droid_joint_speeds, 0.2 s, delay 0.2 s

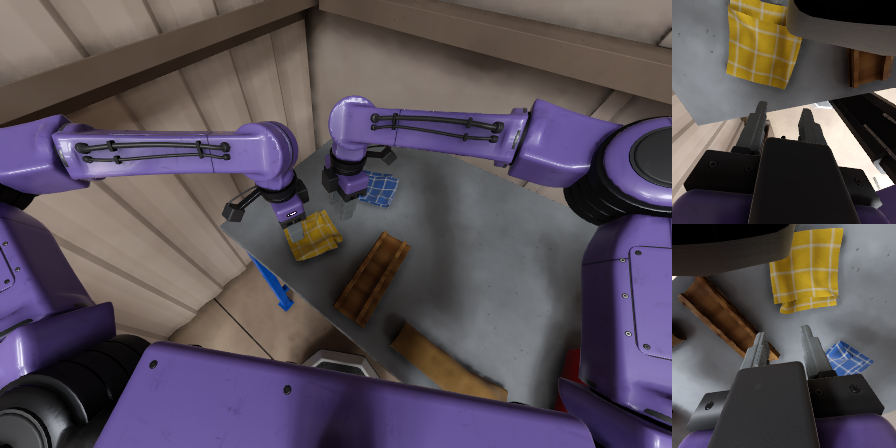R joints 115 9 70 86 -33 -89 -32, 463 52 161, -6 7 -100, 80 60 0, 43. L joints 122 52 68 127 -44 -95 46, 391 149 161, 2 -3 -100, -80 -60 0, 43. Torso joints 747. Base. Head 9 56. Camera 120 11 601, 55 8 -83, 15 -99 0

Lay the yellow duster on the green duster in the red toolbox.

[-0.10, -0.05, -0.14, 0.08, -0.21, 0.29, 0.09, 0.54, -0.21, 0.00, -0.12, 0.04, -0.37, 0.22, -0.14, 0.56, 0.000, 0.000, 0.000, 0.00, 0.00, 0.00]
